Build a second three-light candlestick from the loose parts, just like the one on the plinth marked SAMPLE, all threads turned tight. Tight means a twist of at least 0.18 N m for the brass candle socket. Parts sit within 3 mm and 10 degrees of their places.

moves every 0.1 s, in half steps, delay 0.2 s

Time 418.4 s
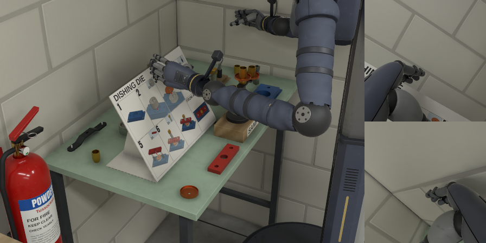C531 R548684758405520525525497597096t515488623i521606624m504606625r487607622l472604602e652670678 L488673629486518597595532507096t515512623i521394624m504394625r487393622l472396602e574665530

hold
Rm500498500
Ri498500500m500481499r500489501l500498501
Ri496500500m500456485r500458494l502476507
Ri495500500m502445462r502437467l506446496
Rm502459456r503449447l507439468
Ri498500500m502482469r502477457l505461455
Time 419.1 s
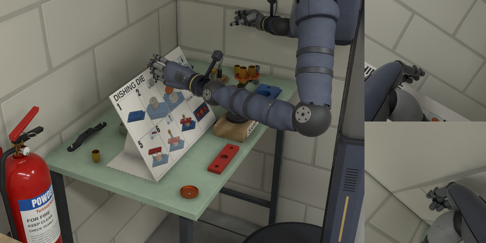C531 R548684758405520525525497597086t515488623i518605624m504572617r487577620l473589608e652670678 L488673629486518597595532507096t515512623i521394624m504394625r487393622l472396602e574665530

Rl501489465
Rm500499494r500500496l500501484
Rt500501500i500499500m500500495r500501495
R492510491501496497500t500503501i500497501l501500497e503500507
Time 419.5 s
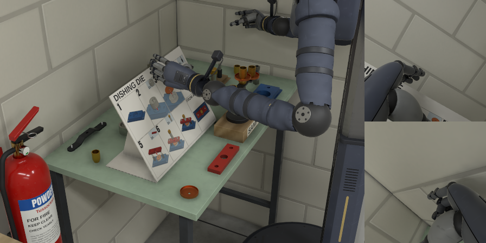C531 R548684758405520525525497597071t515488623i516605624m506543579r490540571l478538564e652670678 L488673629486518597595532507096t515512623i521394624m504394625r487393622l472396602e574665530

R481526476504488494500t500511503i500489503m500500497r500500498l501500498e509498522
R470540465507482491500i500491503r500500499e511498537
R462548457510478487500t500502500i500498500m500500501e509500553
R455552456510476487500t500499500i499500500m500500501r500500499e506500569
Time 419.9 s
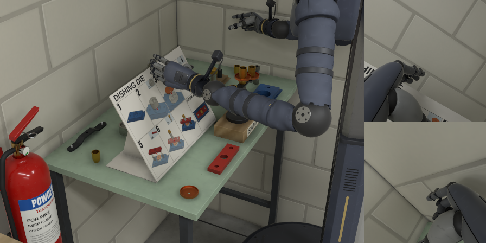C531 R545688754405522520519495598062t515494625i516598626m506544573r490540567l479539560e653670680 L488673629486518597595532507096t515512623i521394624m504394625r487393622l472396602e574665530

R452552458510474487500t500508501i500491501m500500499r500500498l500500498e500502582
R449550461511474485500t500502499i500502498m501500500r500500499l500501500e489506576
R447550466511472485500t500500499i500503498r500500501l500500501
R442546470511470485500t500497498i500504498m500500501r500500501l500500501
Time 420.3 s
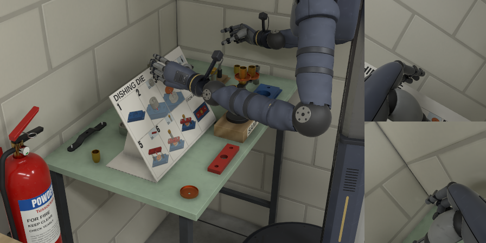C531 R535699744405531505501486599052t515500626i515591628m506543573r490540565l479539559e654670694 L488673629486518597595532507096t515512623i521394624m504394625r487393622l472396602e574665530

R440542476512468482500t500501500i500498500
R438536483512468482500t500513501i500486501m500500498r500500498l500500498
R438532492511470485500t500504500i500496500m499500500r500500499l501500500
R438528498511470485500t500511500i500490500m500500499r500500498l500500499
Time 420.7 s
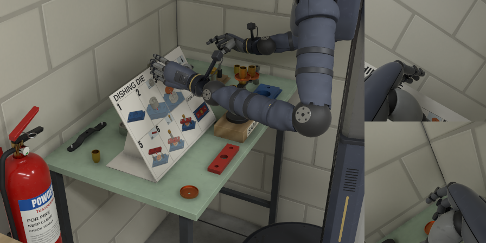C531 R522710737410542487477479595054t515499625i515593626m506543574r490540566l479539560e647673705 L488673628486518597595532507096t515512623i521394624m504394625r487393622l472396602e574665530

R441522504510468483500t500498499i500503499m500500501r500500501l500500501
R444518506510468483500t500501500i500497500
R500504504498500501500t500507500i500494500m500500498r500501498l501500498
Rt500513500i501488500m500500497r500500497
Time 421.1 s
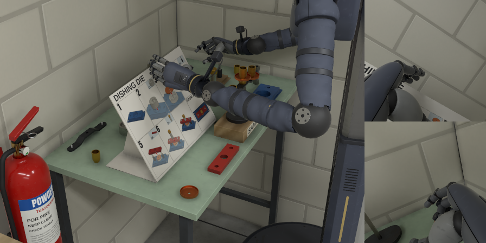C531 R514714736416550477462476589042t515507625i515586626m506543573r490540565l478539559e639674717 L488673628486518597595531507096t515512623i521394624m504394625r487393622l472396602e574665530

Rt500512499m500500497r500500497
Rm500500497r500500497l501500497
Rm500500497r500500497
Rt500489500i499510500m500500504r500500502l500500503
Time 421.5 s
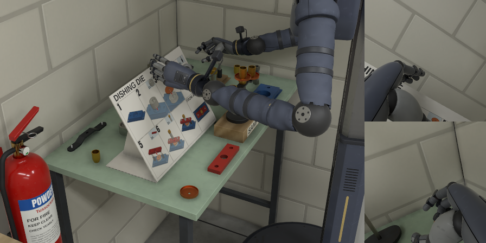C531 R513714736416549477462477589025t515519624i516575626m506543571r490540563l479539557e638675717 L488673629486518597595532507096t515512623i521394624m504394625r487393622l472396602e574665530

Rt500485501i499514500r500499503l499501504
Rt500487500
Rr500500502l500500502
hold
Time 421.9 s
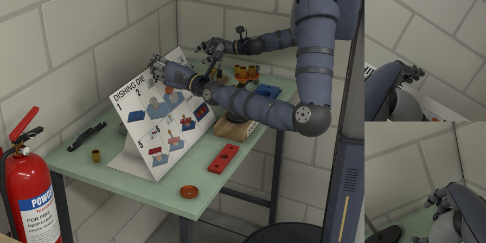C531 R513714736416549477462477589040t515509625i515585626m506543573r490540564l478540559e639674717 L488673629486518597595532507096t515512623i521394624m504394625r487393622l472396602e574665530

R499498498
R491496493503494501500r500501501
R473494483505486502500
R456496469508476503500e467514499
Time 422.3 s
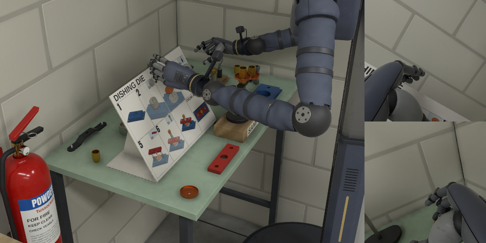C531 R513714736416549477461477589045t515505624i515588626m506543574r490540565l479539560e639674717 L488673628486518597595532507096t515512623i521394624m504394625r487393622l472396602e574665530

R443496453512466502500e455518495
R434498437517458499500e445518498
R430502428520452496500e433516500
R431512425520448491500e425516502
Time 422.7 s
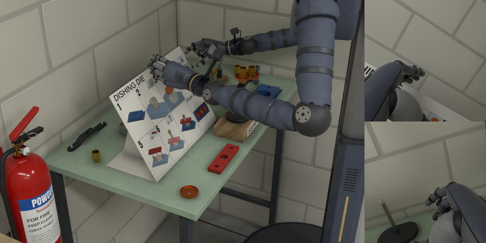C531 R503713727421550464445469577046t515505624i515588626m506544574r490540566l479539560e632677716 L488673629486519597595532507096t515512623i521394624m504394625r487393622l472396602e574665530

R438520426522446484500e416512503
R446528434525446476500e414508502
R457534444527448471500e411502501
R468536459527454467500e414498502
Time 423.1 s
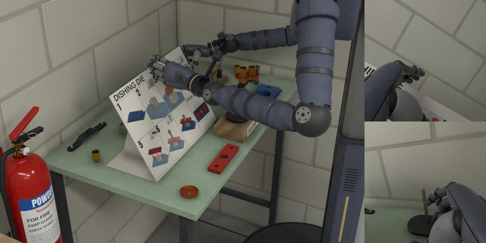C531 R490716710444563446418465545046t515505624i515588626m506544574r490540566l479539560e616681716 L488673629486518597595532507096t515512623i521394624m504394625r487393622l472396602e574665530

R476534475526462465500e420492501
R485528489524470466500e428490500
R490520498522476469500e439490500
R495514504519484474500e452490501
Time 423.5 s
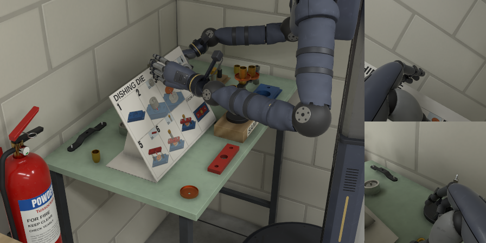C531 R484725703480583448402483510046t515505624i515588626m506544574r490540566l479539560e598680716 L488673629486518597595532507096t515512623i521394624m504394625r487393622l472396602e574665530

R498508505514490481500e468490501
R499502503509494490500e480494500
hold
hold
